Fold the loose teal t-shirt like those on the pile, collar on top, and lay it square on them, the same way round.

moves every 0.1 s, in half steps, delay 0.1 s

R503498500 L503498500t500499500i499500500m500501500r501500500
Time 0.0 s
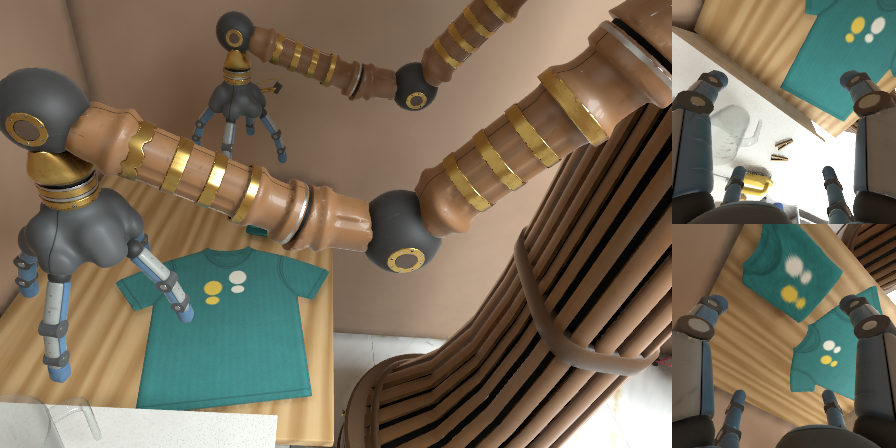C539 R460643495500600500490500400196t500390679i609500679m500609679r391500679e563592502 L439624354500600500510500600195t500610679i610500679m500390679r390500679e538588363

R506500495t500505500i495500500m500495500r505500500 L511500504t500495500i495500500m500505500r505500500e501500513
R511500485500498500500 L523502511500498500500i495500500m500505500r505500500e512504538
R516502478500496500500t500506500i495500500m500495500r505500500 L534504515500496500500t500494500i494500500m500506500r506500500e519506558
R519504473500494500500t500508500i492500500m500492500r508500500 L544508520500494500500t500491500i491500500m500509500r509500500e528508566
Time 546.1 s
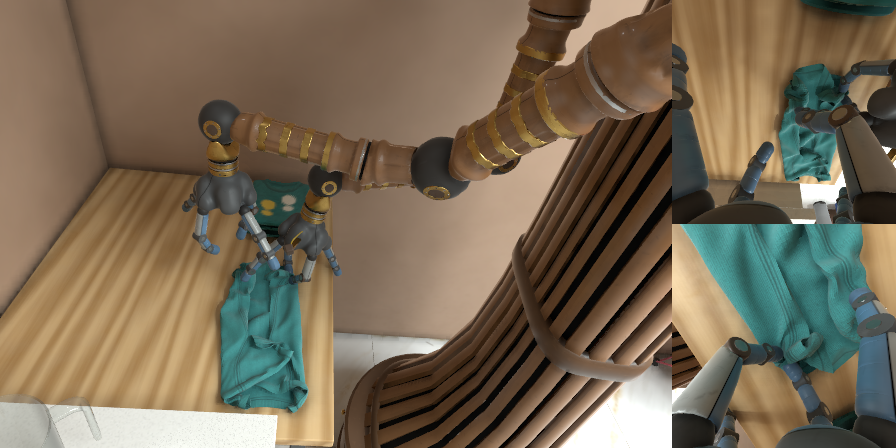C539 R499702447479596484459505591005t500486673i619500676m500510672r363500666e615617481 L463667438502600494562504578051t500536679i646500657m500465679r354500658e563594416

Rt500504499i497500501m500495498
Rt500504499
Rt500504499m500495498
hold
Rm500494497
Rt500505498
hold
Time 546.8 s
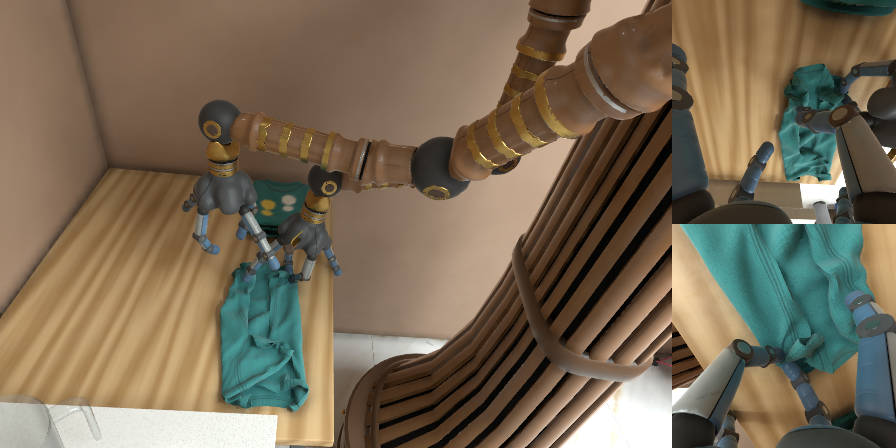C539 R499702447478596484459506591001t500488674i615500677m500509673r363499666e615617481 L463667438502600494562504578051t500536679i646500657m500465679r354500658e563594416

hold
Rm500493497
Rm500493496
hold
Rm500493496
hold
R499502498
hold
Rt500505497
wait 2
L504504499
L508510501
L511516504
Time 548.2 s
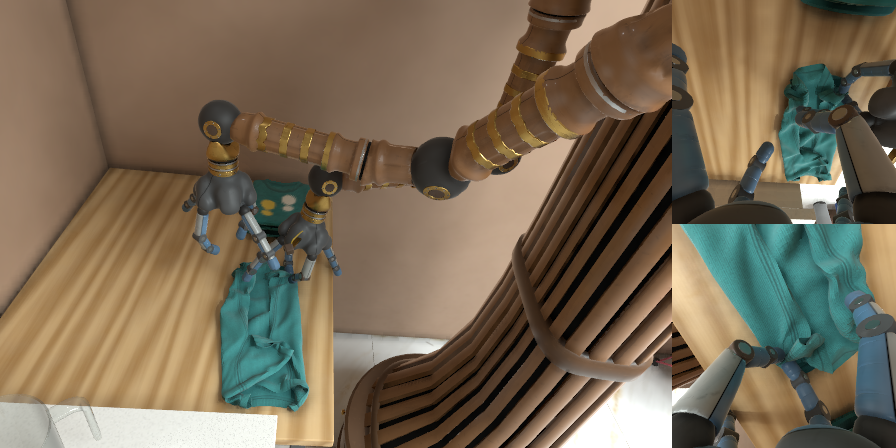C539 R499702447478596484459505591001t500488674i615500677m500509673r364499666e615617481 L463668438502600494562504578051t500536679i646500657m500465679r354500658e563595416

L511518504
L514518504
L514520504
L511524504
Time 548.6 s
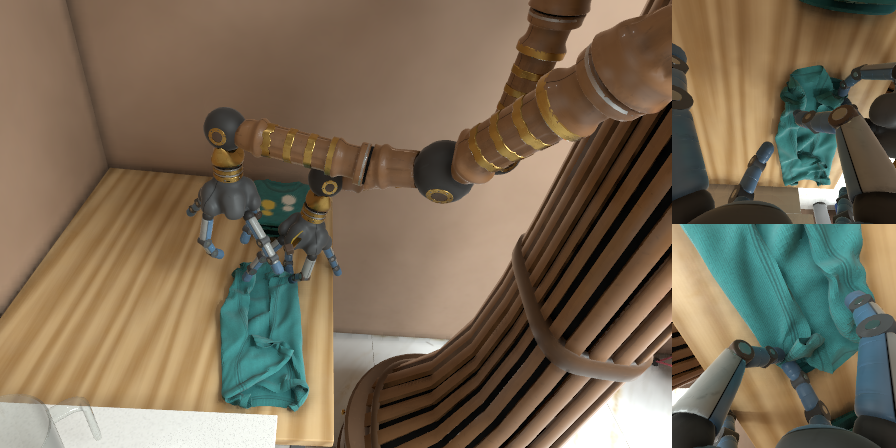C539 R499702447478596484459505591001t500488674i615500677m500509673r364499666e615617481 L466672439502600494562504578051t500536679i646500657m500465679r354500658e565596415

L510526502
L510528502
L510528502
L508528501
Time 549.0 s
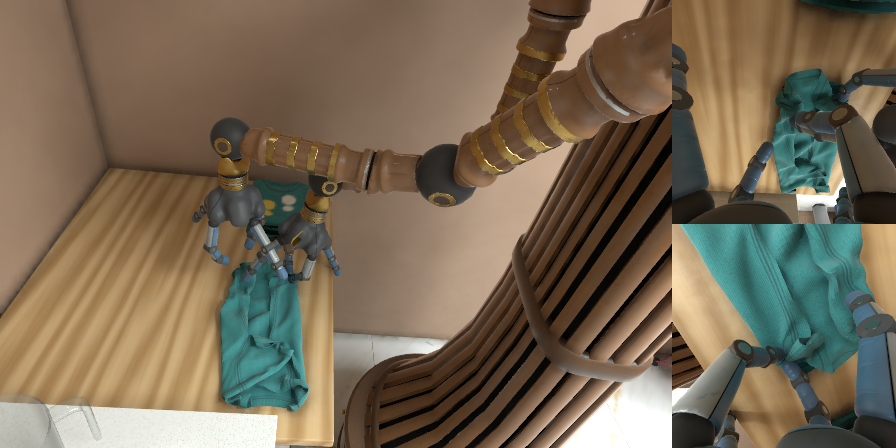C539 R499702447478596484459505591001t500488674i615500677m500509673r364499666e615617481 L468679440502600494562504578051t500536679i646500657m500465679r354500658e566597414

L506530500
L504530502
L504530502
L504530502
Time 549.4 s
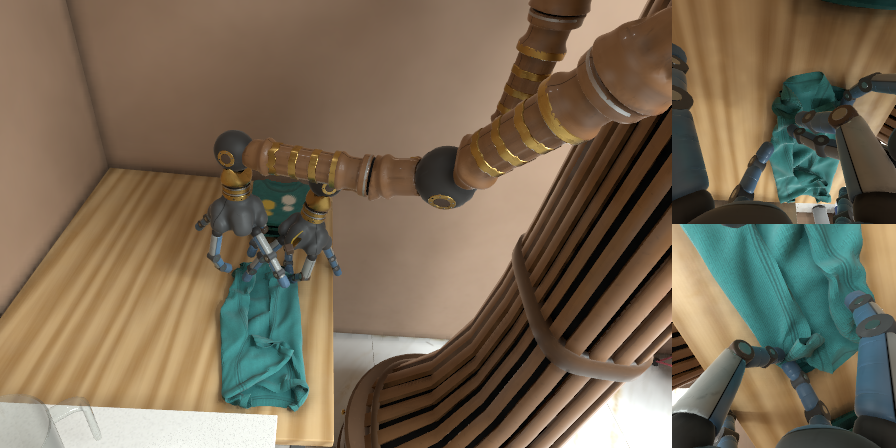C539 R499702447478596484459505591001t500488674i615500677m500509673r364499666e615617481 L469686441502600494562504578051t500536679i646500657m500465679r354500658e565597413

L504528499
L504528499
L503526500
L503524500
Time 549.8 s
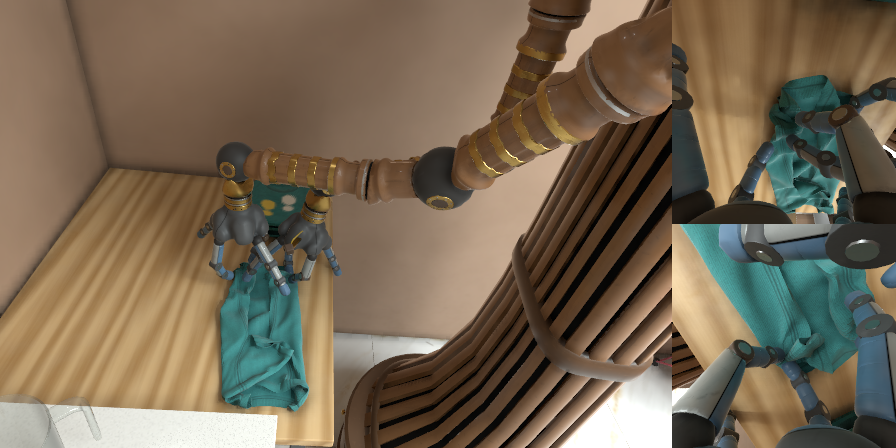C539 R499702447478596484459505591001t500488674i615500677m500509673r364499666e615617481 L469692441502600493562504578051t500536679i646500657m500465679r354500658e563597413

L502522499
L502520499
L502518499
hold
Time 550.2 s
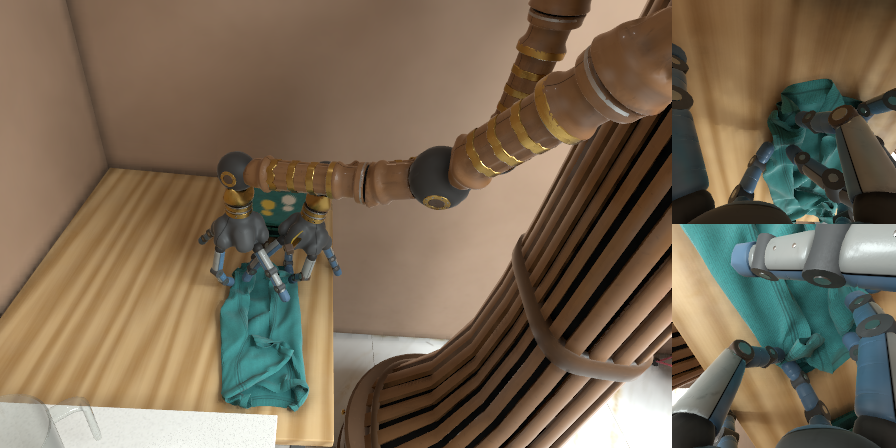C539 R499702447478596484459505591001t500488674i615500677m500509673r364499666e615617481 L469697441502600494562504578051t500536679i646500657m500465679r354500658e562596412

L503502497
hold
hold
hold
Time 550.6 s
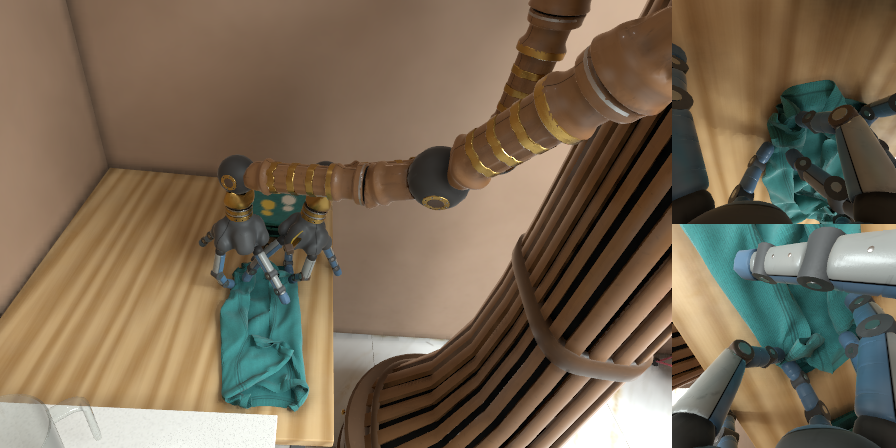C539 R499702447478596484459505591001t500488674i615500677m500509673r364499666e615617481 L469698441502600494562504578051t500536679i646500657m500465679r354500658e562597412

L502500499
L502502499
L500502497
L500502497
hold
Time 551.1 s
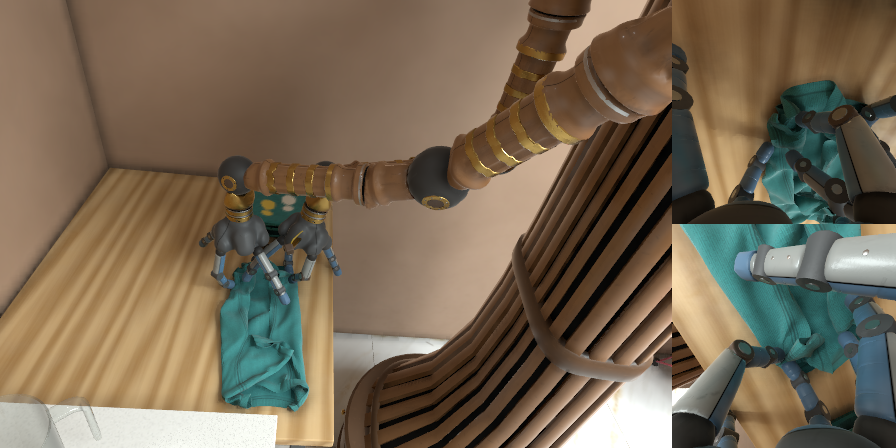C539 R499702447478596484459505591001t500488674i615500677m500509673r364499666e615617481 L469699441502600494562504578051t500536679i646500657m500465679r354500658e561597412

hold
L502500499
L503502497t500498500m500502500
Lt500495498i498500502m500506498r501500501
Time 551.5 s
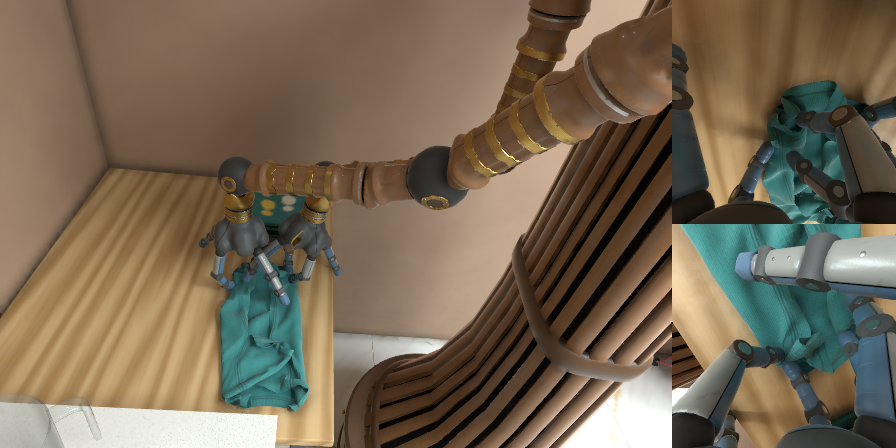C539 R499702447478596484459505591001t500488674i615500677m500509673r364499666e615617481 L469699441502600494562504578051t500535679i646500657m500465679r354500658e561597412

L502502499t500491496i495500504m500513495r507500506
Lt500487495i492500506m500518492
L502502499i492500506r508500506
L503502497t500495498i492500506m500507497r508500506
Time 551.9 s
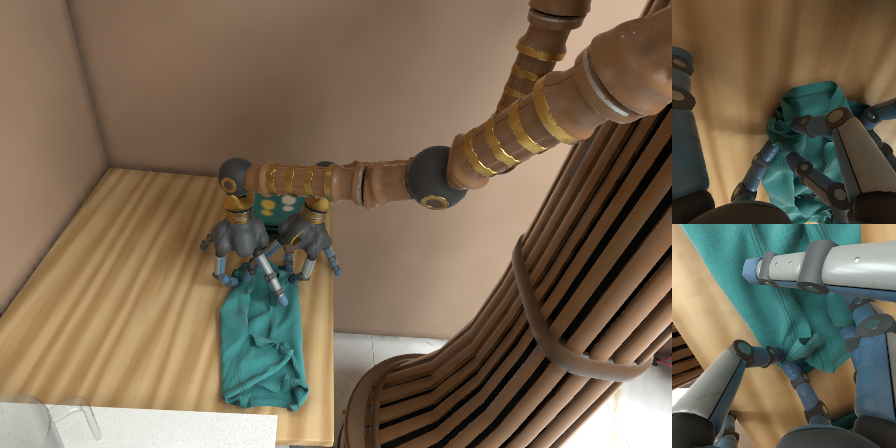C539 R499702447478596484459505591001t500488674i615500677m500509673r364499666e615617481 L469700441502600494562504578021t500522674i639500663m500481672r361500663e561596412

L503502497t500500501i492500505m500499502r508500506
L503502497t500503503i492500505m500495504r508500505
L502502499t500504503i492500505m500493504r508500505
L500502497t500503502i496500503m500495503r507500504
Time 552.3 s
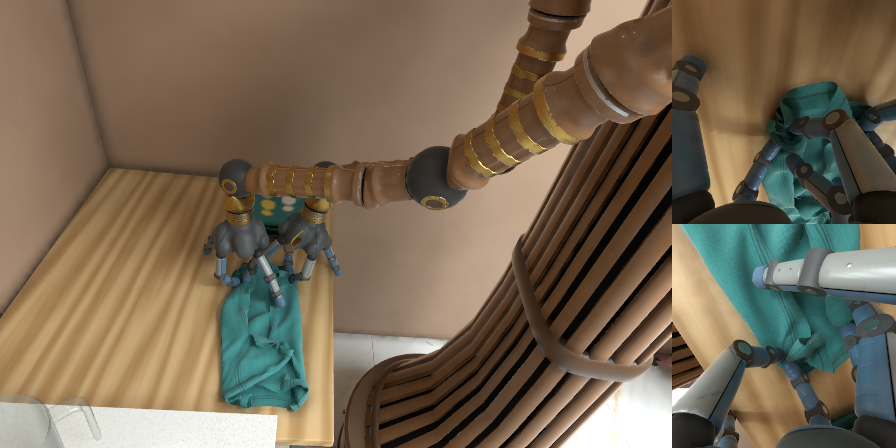C539 R499702447478596484459505591001t500488674i615500677m500509673r364499666e615617481 L470701441502600494562504578025t500523676i629500669m500479675r371500670e561596412

L500502497t500503502m500496503r503500502
Li501500500m500497502r498500499
L502504499t500504502i505500498m500497501r493500496
Li507500496m500498501r491500494
Li507500495r492500494
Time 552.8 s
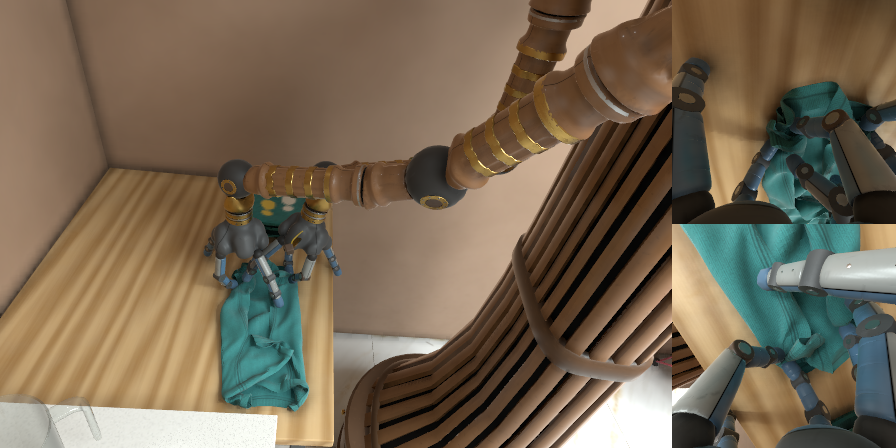C539 R499702447478596484459505591001t500488674i615500677m500509673r364499666e615617481 L469701441502600494562503578030t500523676i631500669m500474677r370500670e560596412

Li506500495r493500495
L503504497t500504503i505500496r495500496
Lt500505503i505500496m500499501r495500496
Lt500506503i508500493r492500493
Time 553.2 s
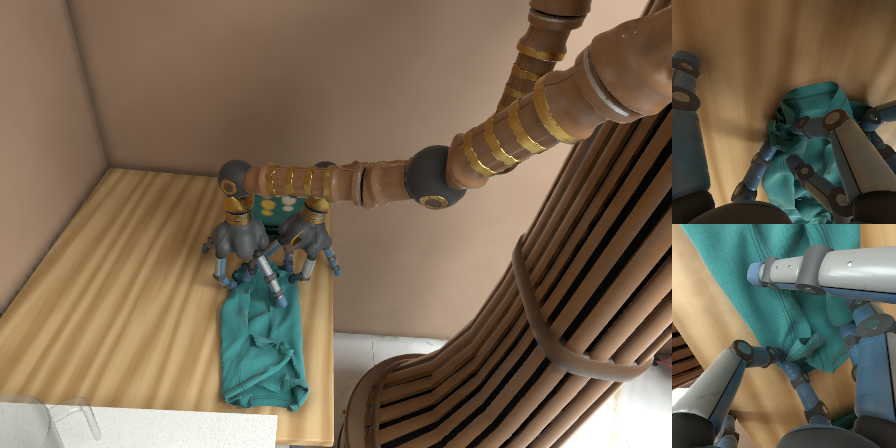C539 R499702447478596484459505591001t500488674i615500677m500509673r364499666e615617481 L470701441502600494562503578031t500523676i638500664m500473678r362500664e561596412

L502506496t500502501i505500496m500505498r495500496
Lt500498499i497500503m500511495r503500503
L503504497t500494498m500516492r508500506
Lt500493497i492500506m500514492r508500506
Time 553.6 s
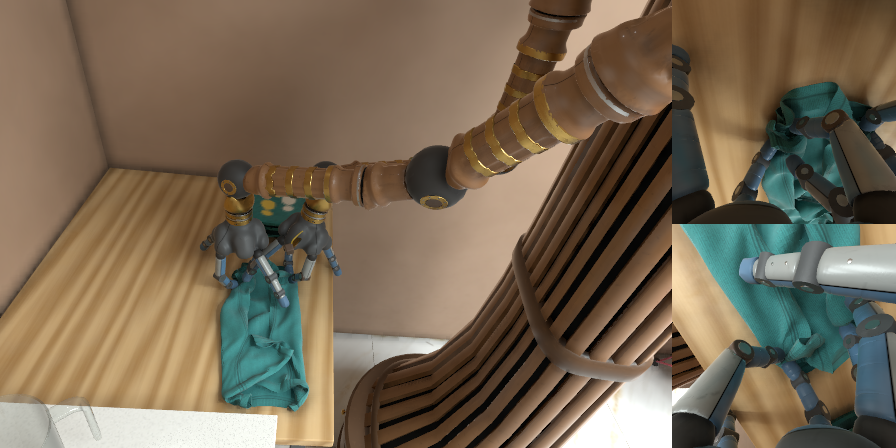C539 R499702447478596484459505591001t500488674i615500677m500509673r364499666e615617481 L470701441502600494562503578023t500522675i642500661m500479676r358500661e561596412

Li492500506m500509495r508500506
L500502497t500497499i492500506m500505498r508500505
L500502497i492500505r508500505
Li492500505r508500505
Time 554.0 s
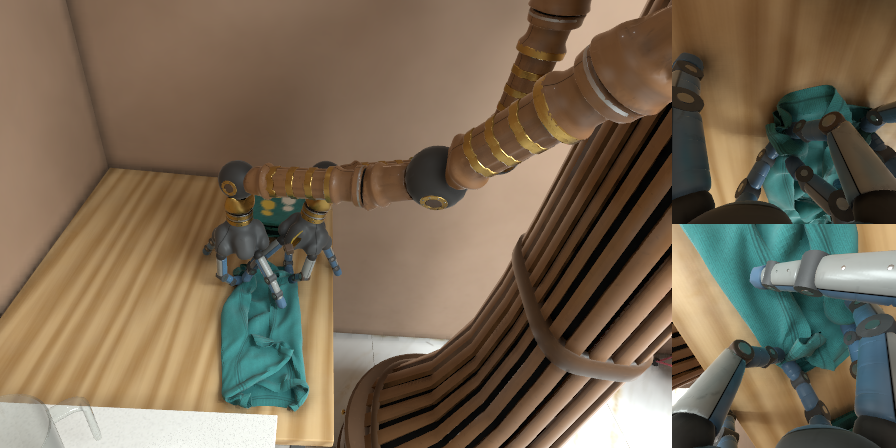C539 R499702447478596484459505591001t500488674i615500677m500509673r364499666e615617481 L470702441502600494562504578006t500516673i632500668m500490670r369500669e560596412

L502502496t500498500i492500505m500502500r508500505
Lt500497500i491500505m500503500r509500505
L502504496t500497500m500504500r508500504
Lt500497500i494500503m500504499
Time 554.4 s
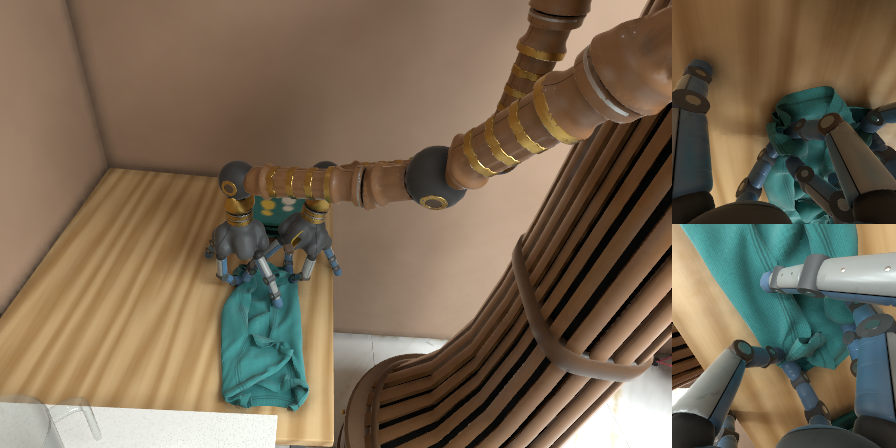C539 R499702447478596484459505591001t500488674i615500677m500509673r364499666e615617481 L469702441502600494562504578004t500514673i625500673m500491671r379500675e561596412

L502504496t500496499i494500503m500505498r504500502
Li494500503m500505498r503500501
L502504496t500496498m500506497
hold
Li495500502
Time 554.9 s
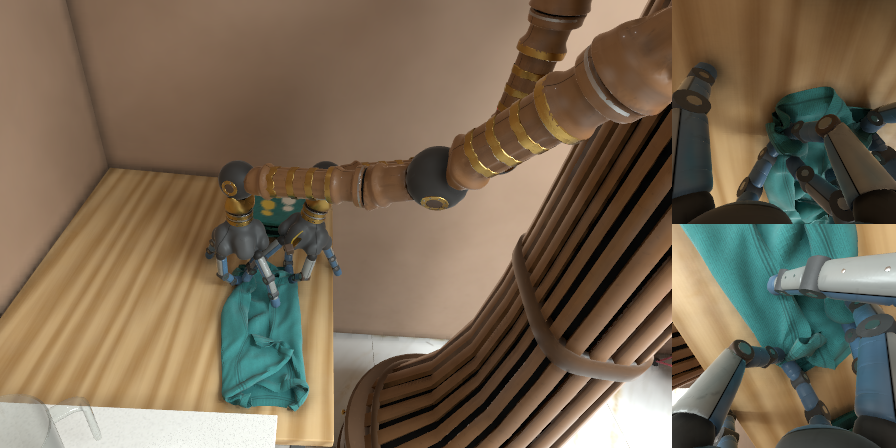C539 R499702447478596484459505591001t500488674i615500677m500509673r364499666e615617481 L469702441501600494562503578002t500513674i622500674m500491672r384500677e561597411

L503502497
Li494500503
hold
L502504496
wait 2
L503502497
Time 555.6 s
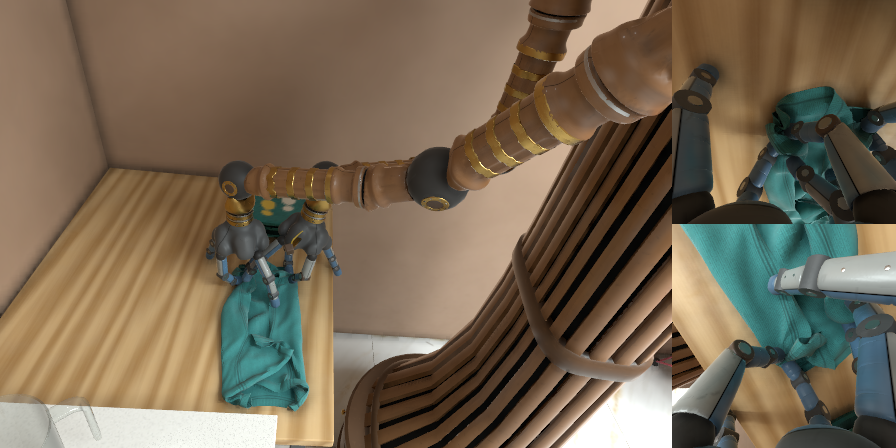C539 R499702447478596484459505591001t500488674i615500677m500509673r364499666e615617481 L469701441501600495562504578002t500513674i620500675m500491672r384500677e561597411

hold
L503504497
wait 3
R497498497 L502498496
R497492497 L503492497
R497486500 L502486499
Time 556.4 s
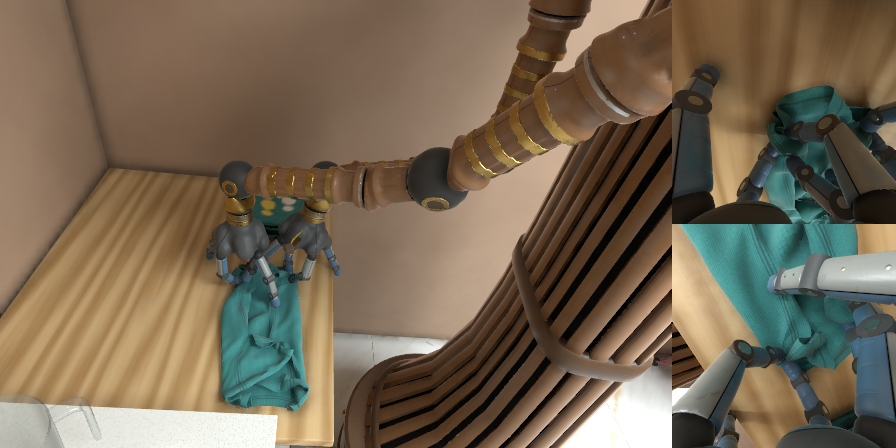C539 R499701447478596484459505591001t500488674i615500677m500509673r364499666e615617481 L469701441501600494562504578002t500513674i618500676m500491672r384500677e562597411

R497480500 L503482500
R499478498 L501480502
R500478500 L501480502
R500478503 L501478502
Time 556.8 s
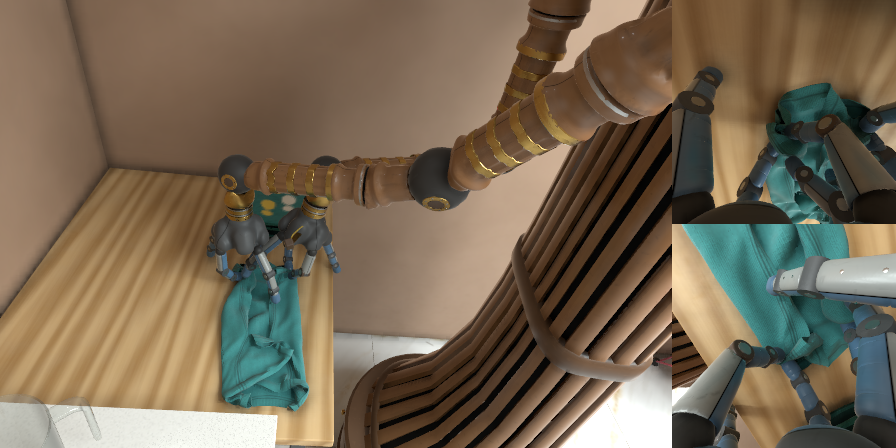C539 R499697448478596484459505591001t500488674i615500677m500509673r367499668e616617481 L469697442502600494562504578002t500513674i616500677m500491672r384500677e563597412

R501478504 L503478503
R501480504 L502480506
R501480507t500504499m500495498r502501501 L504480507
R503480513t500500501i499500501m500501501r502501501 L504480510
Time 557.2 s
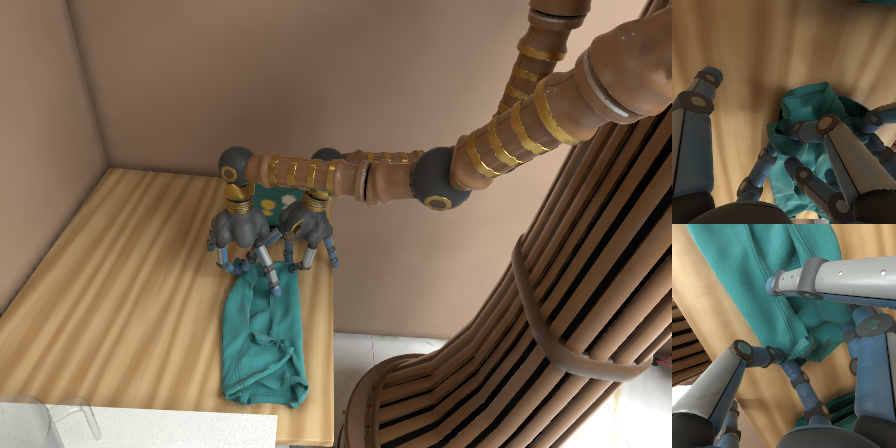C539 R499693449477596484459505591001t500488675i615500677m500509673r371500671e617617482 L470693443502600494562504578002t500513674i616500677m500491672r384500677e564597413

R506482516t500499501m500502501r502500501 L505482514
R506484519t500500501i500501500m500501501r503500502 L506482519
R506482522i501500500r503500502 L507482523
R507484523t500501500 L507484523
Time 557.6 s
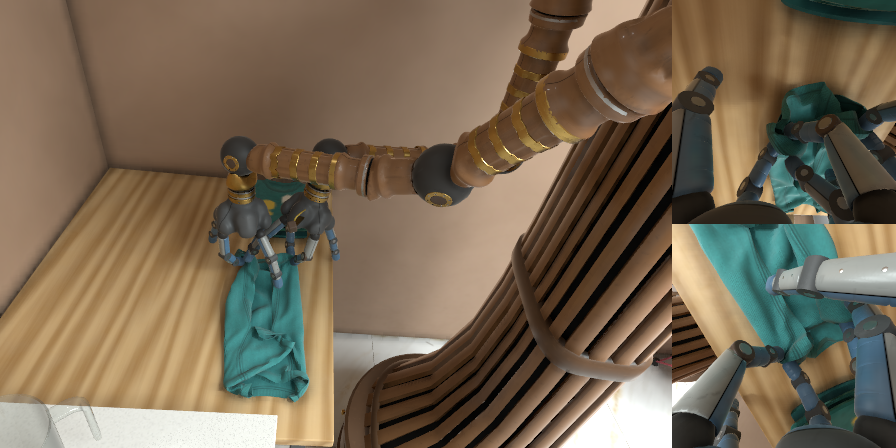C539 R500689454477596484459505591004t500487677i615500677m500511675r374500673e619617482 L470689448502600494562504578002t500513674i616500677m500491672r384500677e564596415

R507486523t500501499m500498499r501500500 L507486523
R507486523t500502499r499500499 L507486523
R507486523r500500499 L507484523
R506488522m500499500r503500501 L506486522
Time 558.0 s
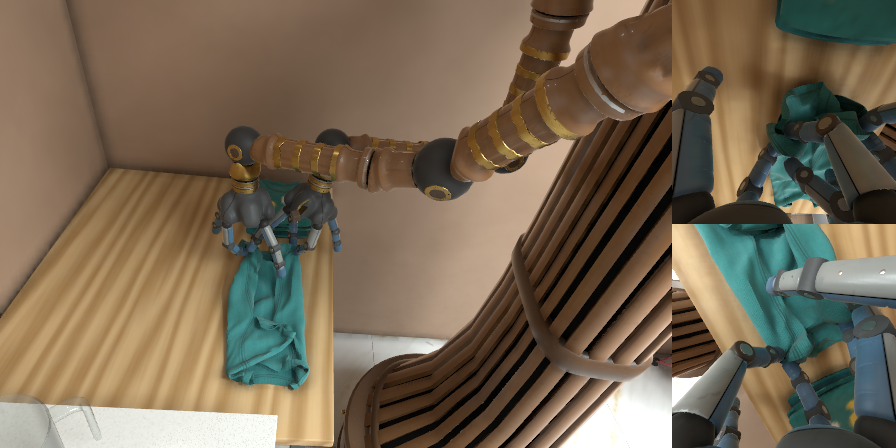C539 R501686459477596484459505591002t500488676i616500677m500510675r375500673e621617483 L472686453502600494562504578002t500513674i616500677m500491672r384500677e565595417

R504488520r504500502 L506488519
R503490519r506500503 L506490519
R505490517m500498499 L506490519
R505492517 L505492517
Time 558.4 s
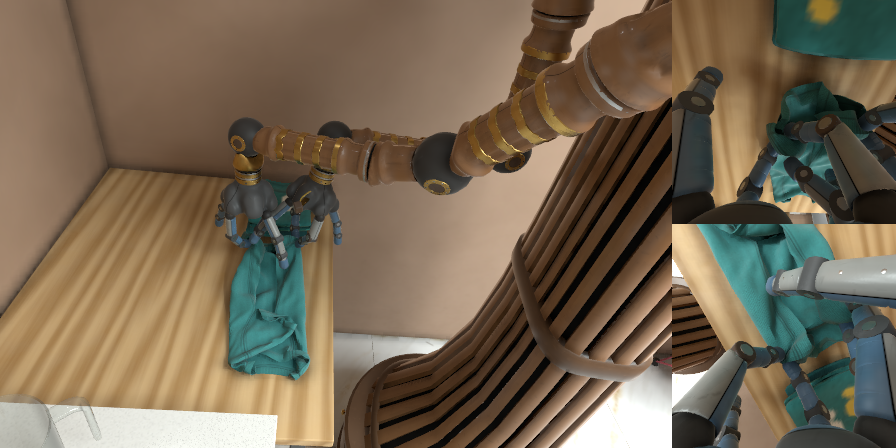C539 R502684464477596484459505591002t500488676i616500677m500510675r381500676e622617483 L472684458502600494562504578002t500513674i616500677m500491672r384500677e564593419

R505494514r503500501 L503492513
R504496507 L504494507
Rr501500500
hold
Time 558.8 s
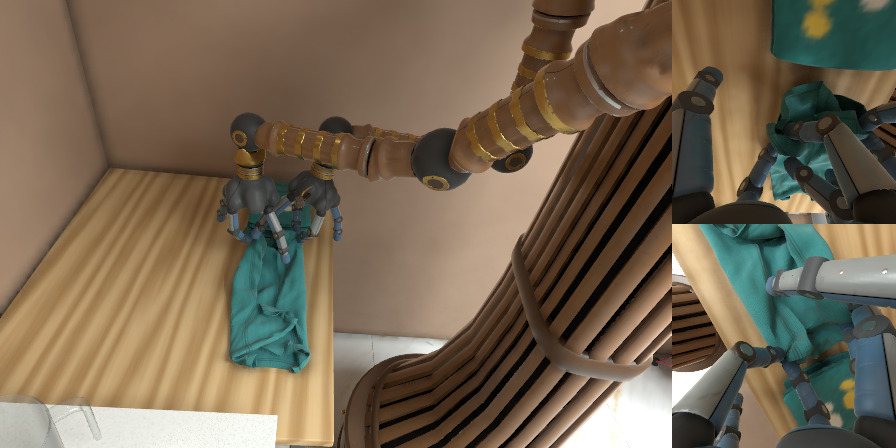C539 R502683466477596484459505591002t500488676i616500677m500510675r384500677e622617483 L473683460502600494562504578002t500513674i616500677m500491672r384500677e564592420

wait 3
L500498497
R500498497 L500498494 B500500499
R499498493 L501498492 B500500497
R498498489500498500500 L499498487500498500500 B500500495
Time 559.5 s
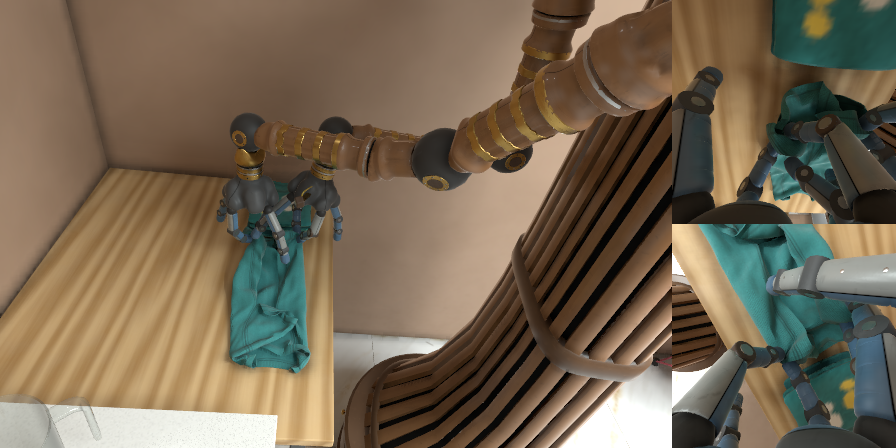C539 R502683466477596484459505591002t500488676i616500677m500510675r384500677e622617483 L473683460502600494562504578002t500513674i616500677m500491672r384500677e564593420

R497498487500496500500 L498498486500496500500 B500500494
R497498484 L497498481 B500500493
R495498483500496500500 L496498477501496502500 B500500491
R494498481 L496498474501496502500 B500500489
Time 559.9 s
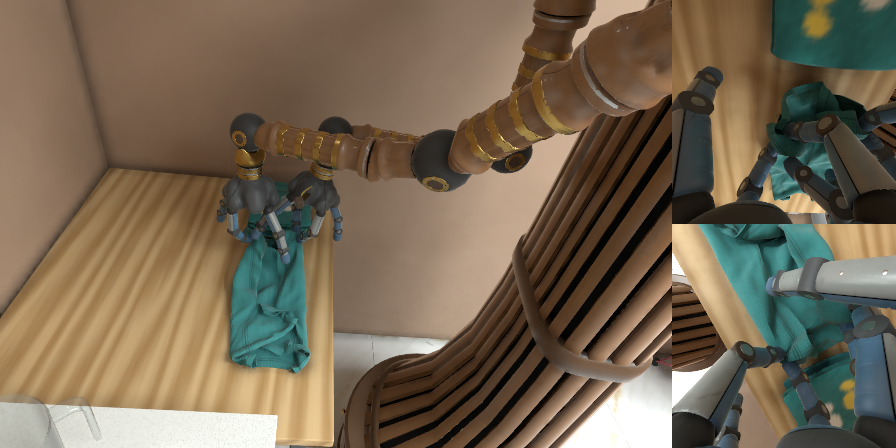C539 R502683466478596484459505591002t500488676i616500677m500510675r384500677e622617483 L472683460502600494562504578002t500513674i616500677m500491672r384500677e564594420

R493498477498496501500 L496498471500496500500 B500500488
R493498474498494501500 L494500468499494498500 B500500487
R492498473500494500500 L494500466500494500500e497502497 B500500485
R492500470500494500500 L492498464500494500500 B500500484
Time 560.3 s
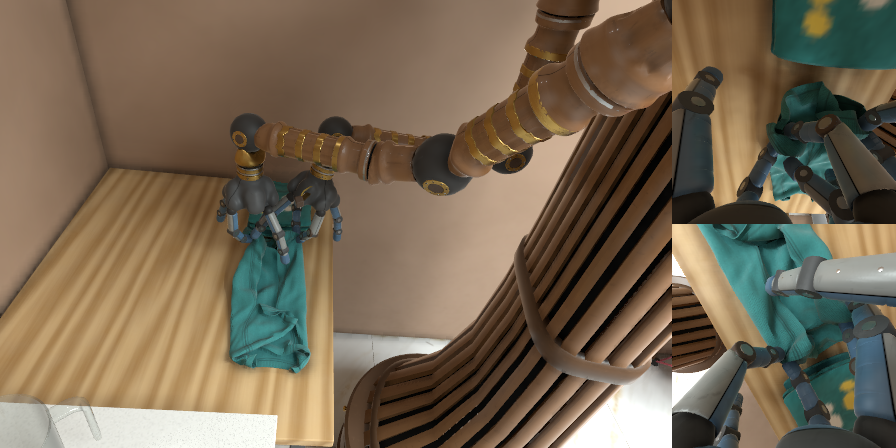C539 R502683466477596484459506591002t500488676i616500677m500510675r384500677e622617483 L472683460502600494562503579002t500513674i616500677m500491672r384500677e565595421

R491498468501492502500 L493498461500492500500 B500500483
R489498467501492502500 L493498458500492500500 B500500481
R490498464500492500500 L492498454498492501500 B500500480
R488498462500492500500 L490498453498492501500 B500500480
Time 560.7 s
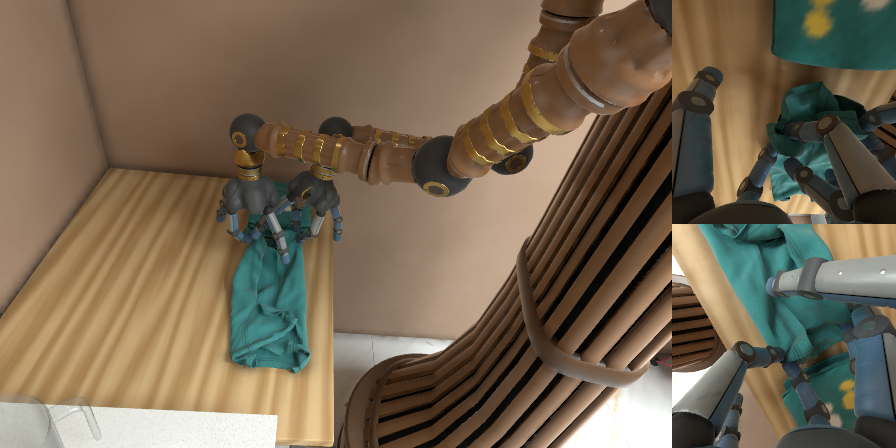C539 R502683466477596484459505591002t500488676i616500677m500510675r384500677e622617482 L473683460502600494562503578002t500513674i616500677m500491672r384500677e566597421

R487498461500492500500 L490498453500492500500 B500500479
R488498460500490500500 L490498453500492500500 B500500478
R488498460500490500500 L489500448500490500500 B500500477
R487498458498492501500 L489500448500490500500 B500500477
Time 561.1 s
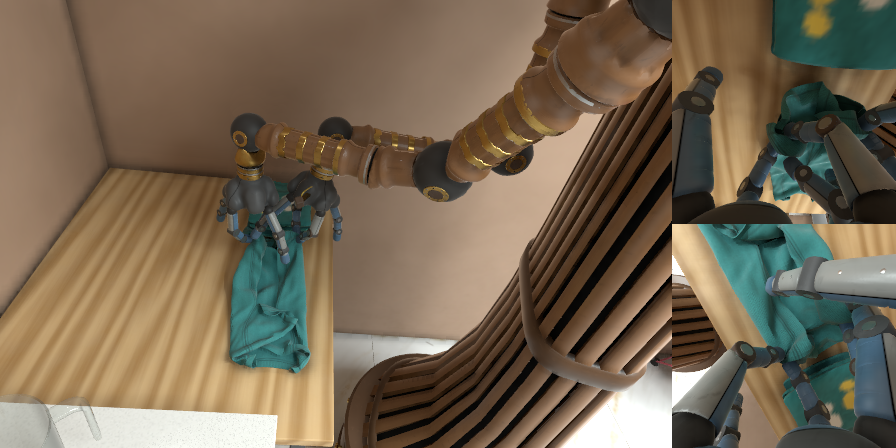C539 R502683466477596484458505591002t500488676i616500677m500510675r384500677e622617481 L473683460501600494562504578002t500513674i616500677m500491672r384500677e566600421

R486498457498492501500 L489498448500490500500 B500500476
R486498457500490500500 L488498447499490498500 B500500476
R486498457500490500500 L489498445499492498500 B500500476
R486498457500490500500 L489498445500492500500 B500500476
